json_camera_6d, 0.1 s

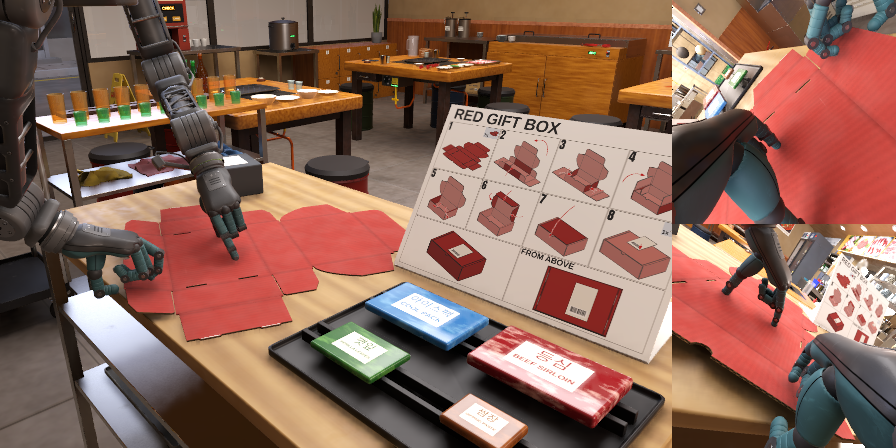R -326 105 926, 23 87 44, 91 -35 22, 28, tips 16 17 107, 16 77 108, 6 44 74, -10 41 66. L -205 36 1076, 19 89 42, -41 -32 86, 72, tips 15 14 122, 15 -103 124, 6 -44 74, -10 -40 66. Base. Camera 1262, -1 -93 -37
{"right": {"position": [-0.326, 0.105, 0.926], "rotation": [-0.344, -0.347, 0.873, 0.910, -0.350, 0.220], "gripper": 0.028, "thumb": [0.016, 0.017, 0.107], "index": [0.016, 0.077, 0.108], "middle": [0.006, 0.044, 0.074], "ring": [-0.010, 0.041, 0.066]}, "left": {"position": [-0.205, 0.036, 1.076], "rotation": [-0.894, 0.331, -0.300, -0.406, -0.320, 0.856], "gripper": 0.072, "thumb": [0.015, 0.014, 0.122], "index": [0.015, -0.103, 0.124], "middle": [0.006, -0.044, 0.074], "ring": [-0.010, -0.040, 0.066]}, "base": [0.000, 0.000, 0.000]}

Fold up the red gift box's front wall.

{"right": {"position": [-0.314, 0.102, 0.931], "rotation": [-0.343, -0.344, 0.874, 0.911, -0.349, 0.220], "gripper": 0.028, "thumb": [0.016, 0.017, 0.107], "index": [0.017, 0.077, 0.108], "middle": [0.006, 0.044, 0.073], "ring": [-0.010, 0.041, 0.066]}, "left": {"position": [-0.209, 0.047, 1.088], "rotation": [-0.894, 0.331, -0.302, -0.411, -0.338, 0.847], "gripper": 0.057, "thumb": [0.021, 0.003, 0.125], "index": [0.018, -0.092, 0.127], "middle": [0.006, -0.044, 0.074], "ring": [-0.010, -0.040, 0.066]}, "base": [0.000, 0.000, 0.000]}
